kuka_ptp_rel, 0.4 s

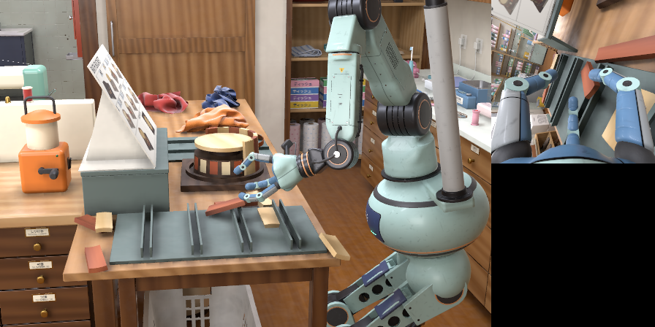R joints -51 25 134 -108 71 -19, 407 207 99, 89 -27 -37, -36 8 -93, 56, tips 0 -36 147, 31 18 146, -31 18 147. Torso joints 180. Base. Camera 464 1737 633, -4 -95 -30, -100 4 0

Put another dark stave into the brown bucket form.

PTP_REL {A1 0.27, A2 2.11, A3 -0.14, A4 -0.97, A5 0.60, A6 0.67}
